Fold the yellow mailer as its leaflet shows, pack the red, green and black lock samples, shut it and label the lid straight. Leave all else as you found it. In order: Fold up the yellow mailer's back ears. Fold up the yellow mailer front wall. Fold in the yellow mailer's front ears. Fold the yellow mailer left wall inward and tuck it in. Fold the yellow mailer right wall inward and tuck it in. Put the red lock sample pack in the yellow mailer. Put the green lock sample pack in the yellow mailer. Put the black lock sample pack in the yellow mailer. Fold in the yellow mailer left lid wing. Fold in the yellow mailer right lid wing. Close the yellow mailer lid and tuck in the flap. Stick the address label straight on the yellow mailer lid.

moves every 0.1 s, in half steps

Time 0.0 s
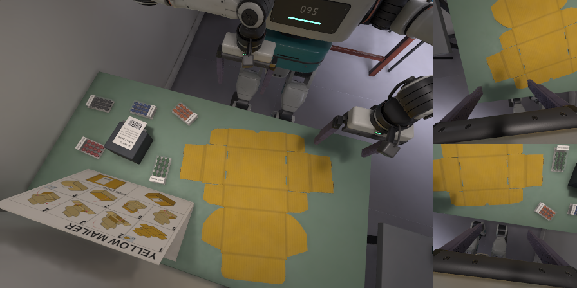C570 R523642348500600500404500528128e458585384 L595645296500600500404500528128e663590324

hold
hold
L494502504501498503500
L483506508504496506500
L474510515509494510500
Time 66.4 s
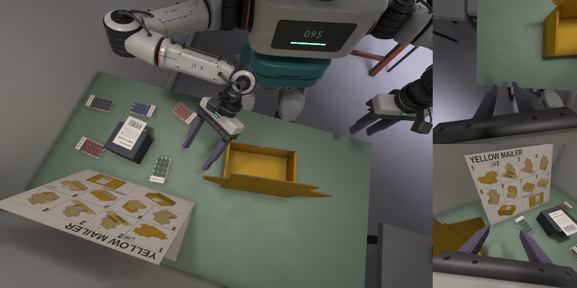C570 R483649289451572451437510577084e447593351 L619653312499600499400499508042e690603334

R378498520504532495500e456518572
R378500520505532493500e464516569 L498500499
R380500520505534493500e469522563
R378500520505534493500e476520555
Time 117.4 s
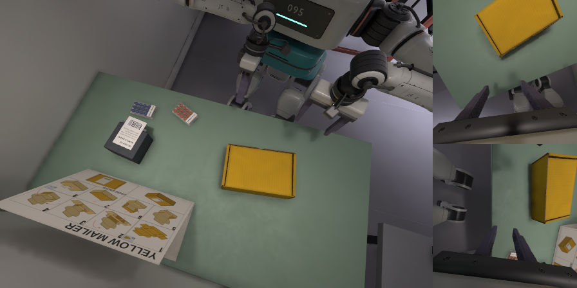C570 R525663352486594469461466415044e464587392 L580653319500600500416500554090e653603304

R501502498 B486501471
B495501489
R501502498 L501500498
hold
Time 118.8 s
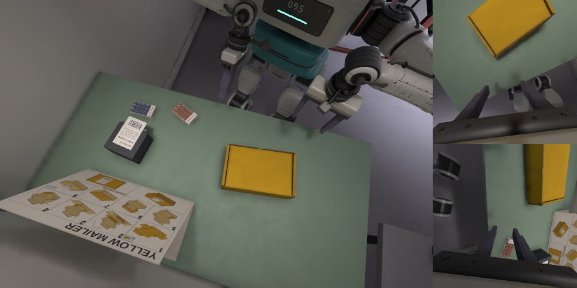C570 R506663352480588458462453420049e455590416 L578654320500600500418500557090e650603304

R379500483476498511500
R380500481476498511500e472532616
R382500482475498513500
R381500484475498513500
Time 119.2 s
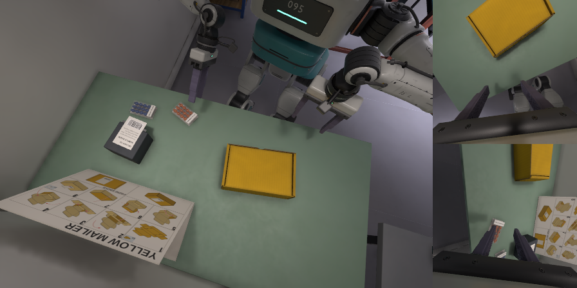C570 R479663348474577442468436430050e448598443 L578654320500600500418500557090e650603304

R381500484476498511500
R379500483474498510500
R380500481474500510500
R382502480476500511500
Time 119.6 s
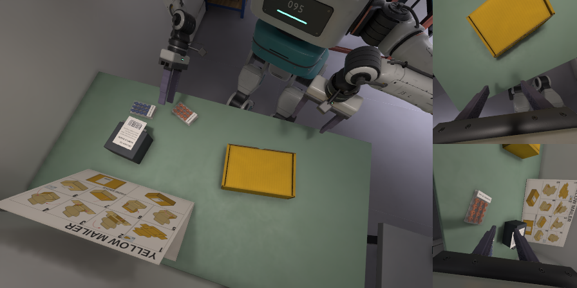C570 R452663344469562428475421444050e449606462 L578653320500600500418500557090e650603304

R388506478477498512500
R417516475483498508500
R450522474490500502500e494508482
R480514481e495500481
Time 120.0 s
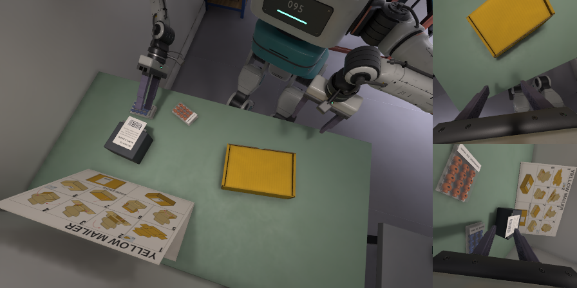C570 R433667339466551421480414453050e449610464 L578653320500600500418500557090e650603304

R497504492
hold
R500500500499500502500
hold
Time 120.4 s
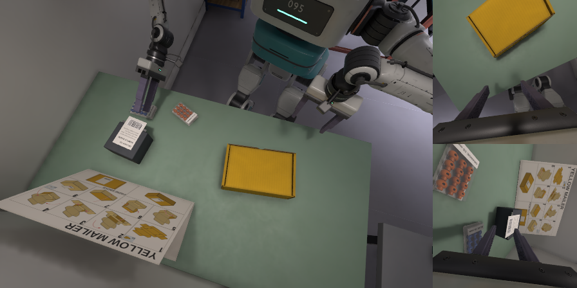C570 R433667338466550420481413454050e449610463 L578654320500600500418500557090e650603304

R500500500500500500500
hold
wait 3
R501498498
R500496500
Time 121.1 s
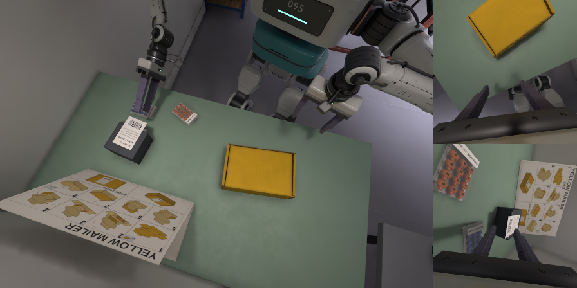C570 R433667338466550420481413454050e449610463 L578654320500600500418500557090e650603304

R498498499
hold
hold
hold
R492500479
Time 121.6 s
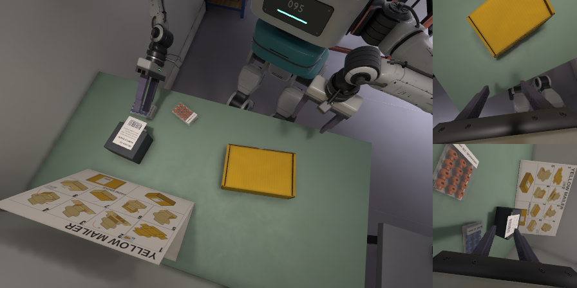C570 R433667338466550420481413454050e449610463 L578654320500600500418500557090e650603304

R481500457
R480500455
R485500465
R487498475
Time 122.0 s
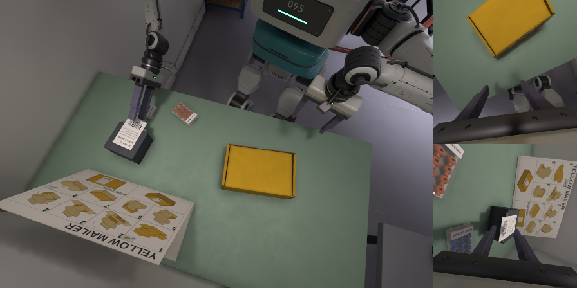C570 R429667329466550420481413454050e447609454 L578654320500600500418500557090e650603304

R490500483
R496498489
hold
hold
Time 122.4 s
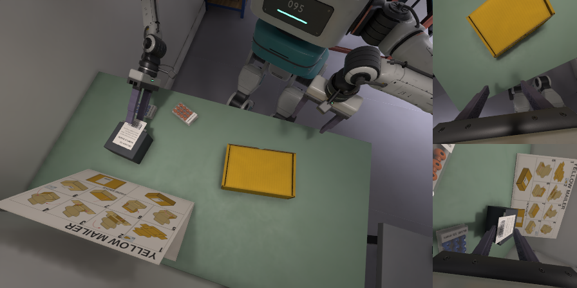C570 R428667327466550420481413454050e447609452 L578654320500600500418500557090e650603304

R502500501500500500460
R502502501500500500460
R499502502500500500460
hold
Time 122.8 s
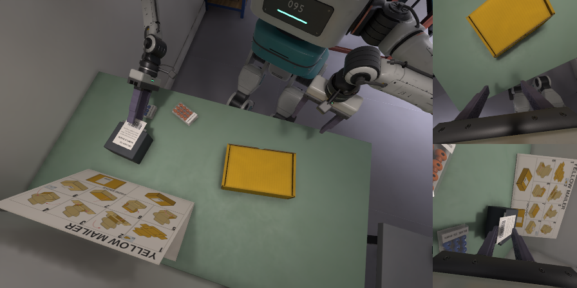C570 R428667327466550420481413454027e447609452 L578654320500600500418500557090e650603304

R500500500500500500462
hold
hold
hold
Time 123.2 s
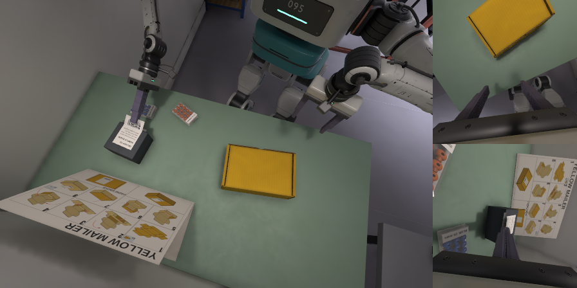C570 R428667327466550420480413454000e447609452 L578654320500600500418500557090e650603304

R500498500
R500488500
R500478500
R500468500
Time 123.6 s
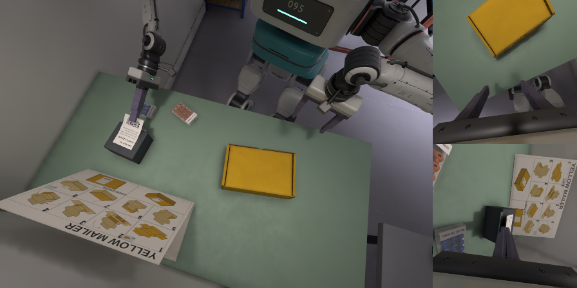C570 R428664327466550420480413454000e447608452 L578654320500600500418500557090e650603304

R499456502
R500444500e502470510
R501434498e503466508
R501428498e505464504
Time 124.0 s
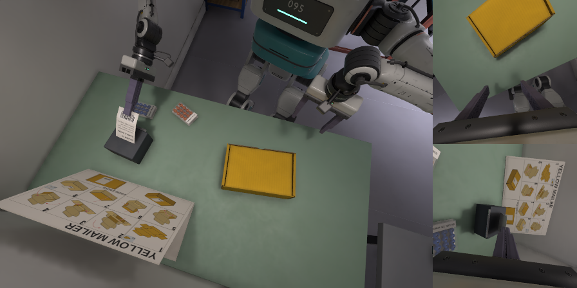C570 R428650327466550420481413454000e448602454 L578654320500600500418500557090e650603304

R500434500
R500460500
hold
hold
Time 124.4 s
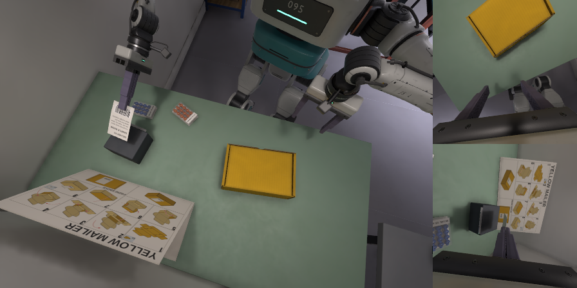C570 R428643327466550420481413454000e448598455 L578653320500600500418500557090e650603304

hold
hold
hold
R525500491 L508498477502498501500
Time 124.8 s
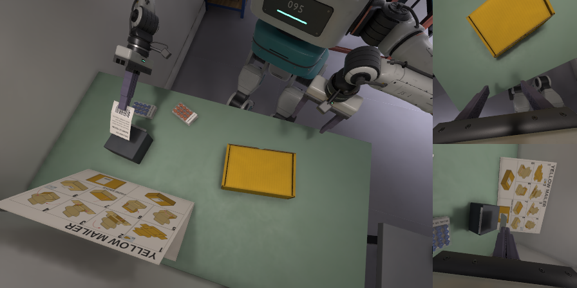C570 R428643327466550420480413454000e448598455 L578653320500600500418500557090e650603304

R554500482500498500500 L517496451502494501460
R582500470500494500500 L525494421503490503460
R602502465500492500500 L531490402503488503460
R612502461500492500500e500492439 L535490393503488503460
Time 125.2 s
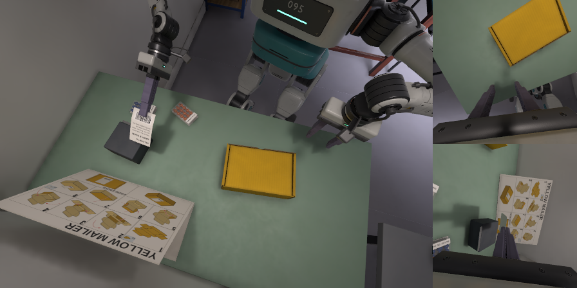C570 R448644320470550419483413453000e448598448 L584652301498600503414496550049e657605307

R613500459500492500500e503486432 L536490391505486504460
R612502461500492500500e508486425 L536490391503486503460
R612502461500492500500 L534490391503488503460
R612500461500492500500 L528490390503488503460
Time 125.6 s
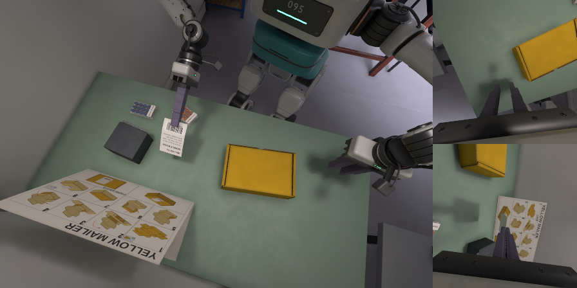C570 R473644311474550417486413452000e449595431 L592649277494600507409491541016e659605308

R612502461500492500500 L513490394501486503473
R612502461500492500500 L468492423501486503500e442484477
R612502461501492498500e538490412 L421492460503488503500
R612502463501492498500e547490411 L398494495501488503500
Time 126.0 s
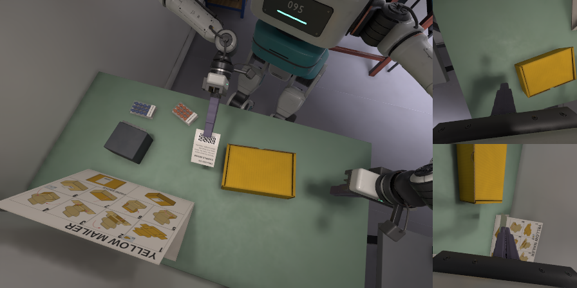C570 R498644303479550416488414451000e456594411 L582648263491599510406488531000e647602303

R612500461498492499500e552494415 L391498521501486503500
R612502461500490500500 L389502531503486503500
R612502461500490500500 L387500534505486504500
R612502463500492500500 L389500535505486504500
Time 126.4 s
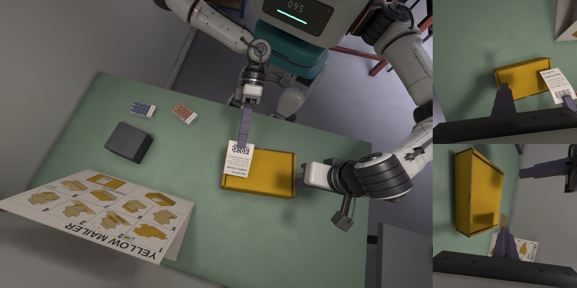C570 R524645294485550415491414450000e470594392 L558648270488599512403485520000e630602300

R606506465500492500500 L394498533502488505500
R579516473e557508453 L415500525503490503500
R548522484498496499500 L440500518503492503500
R523516492 L467500510
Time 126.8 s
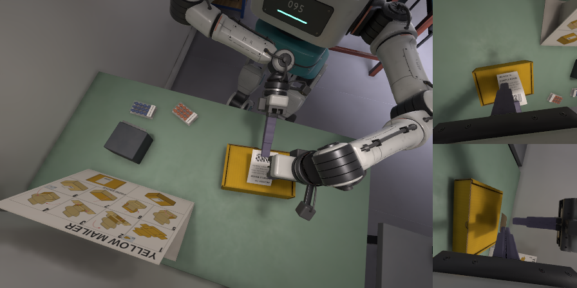C570 R539648289488550414493413450000e482596381 L541648275485598513402483513000e617601300

R505506498500500500500
hold
hold
hold
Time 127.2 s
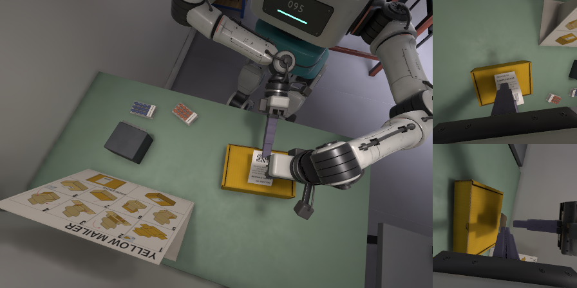C570 R539648289487550414493414450000e483597380 L541648275484598513402483513000e616601300

hold
R499524506 L486518503
R498550510500498500500 L475538507
R500558515 L482550507
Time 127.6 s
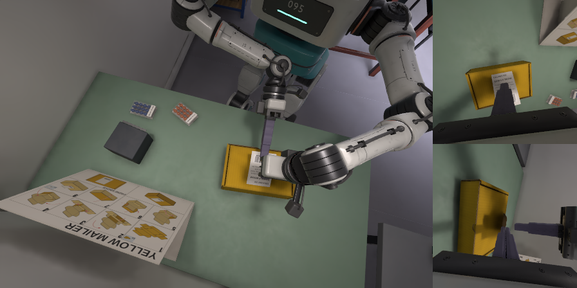C570 R539655290488550414493414450000e482600380 L538653276484598513402483513000e614603300

R502550520 L495550507
R503538519 L501550507
R502530512 L501548507
R500522504 L500540504
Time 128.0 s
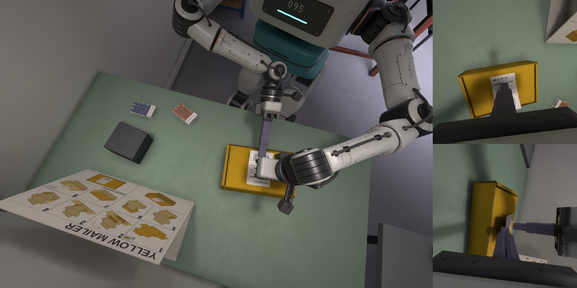C570 R540664294488550414493413450000e482606380 L538664278484598513402483513000e616609299

R501516503 L500532504
R499508502 L501524503
R500504500500500500513 L500518500
R500500500 L500512500
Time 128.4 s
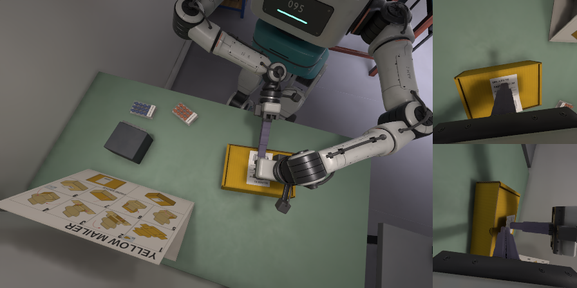C570 R540665294488550414493413451000e482607380 L538668278484598513402482513000e617612299

R500498500e500490500 Le503496499
L500510500
hold
hold
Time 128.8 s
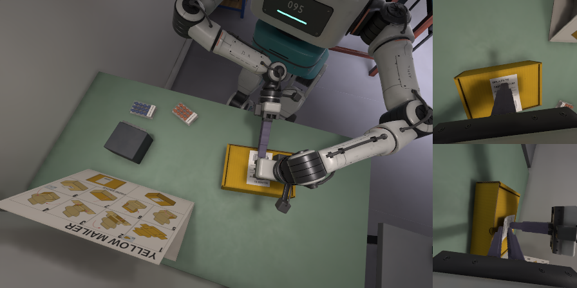C570 R540665294488550414493413450013e482606380 L538668278484598513402482513000e617611299

hold
hold
R501500509
R502500520
R504500532
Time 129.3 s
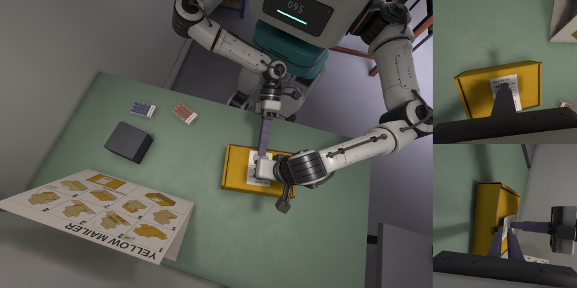C570 R540665297488550414493413450013e482606380 L538668278484598513402482513000e617611299

R506500542 L500508500
R504490541 L501492503
R504478532 L501478507
R505460524 L503478523
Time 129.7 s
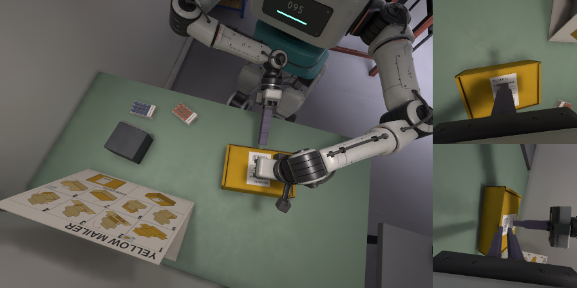C570 R541662305488550414493413450013e480605382 L538666279484598513402483513000e617610299

R504446517 L507492535
R501444507e497460507 L503512528
R500448500e499462506 L501526513
R500460500e499470506 L500526504
